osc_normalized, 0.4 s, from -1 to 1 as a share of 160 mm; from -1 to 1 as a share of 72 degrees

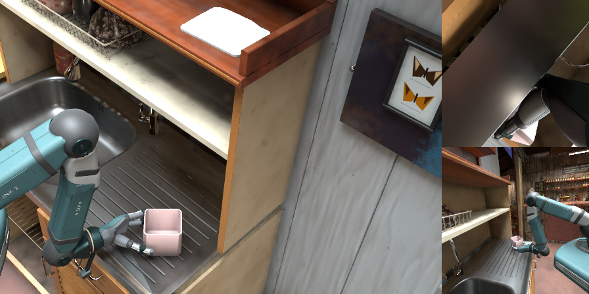R 483 190 845, 98 -15 -9, 15 99 -5, 86, tips 16 -6 125, 21 96 126, 4 96 126. Camera 537 -690 1994, 8 72 -68, 100 -4 7

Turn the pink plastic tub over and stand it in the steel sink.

[-0.001, 0.000, -0.008, 0.000, 0.000, 0.000, -0.84, -0.006, -0.236, -0.019, 0.003, 0.221, 0.009, -0.005, 0.117, 0.010]
